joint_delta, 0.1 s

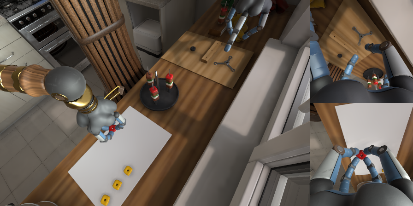R joints 67 63 -107 103 58 -81 85, 595 -335 118, 0 0 -100, 75 -66 1, 26, tips 0 -23 178, 23 0 178, 0 23 178, -23 0 178. L joints 57 83 -111 95 80 -69 -127, 675 366 198, 0 0 -100, 98 20 0, 36, tips 0 28 179, 146 0 157, 0 -28 179, -146 0 157. Torso joints 527. Camera 904 -294 637, -44 26 -86, 66 74 -11

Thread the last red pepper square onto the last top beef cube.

R478491501547491469562485t500506497i491500496m500490495r510500495 L500499499499499501500499t500500500i500500500m500500500r500500500 T501
